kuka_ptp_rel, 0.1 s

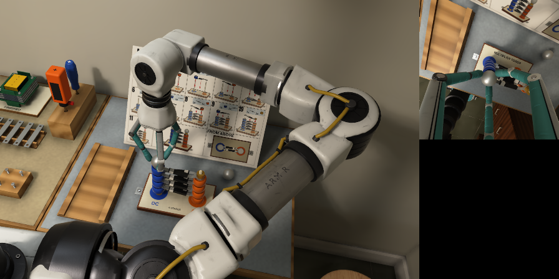R joints 121 48 -104 117 -74 86 -12, 424 -129 155, -1 0 -100, -20 -98 0, 29, tips 0 -21 198, 18 10 199, -18 10 199. Torso joints 268. Base. Camera -137 -253 870, 68 0 -74, 10 -99 9

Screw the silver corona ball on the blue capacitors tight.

PTP_REL {A1 1.12, A2 -0.38, A3 -1.35, A4 0.04, A5 0.32, A6 -0.64, A7 12.22}
GRIP(13.8)
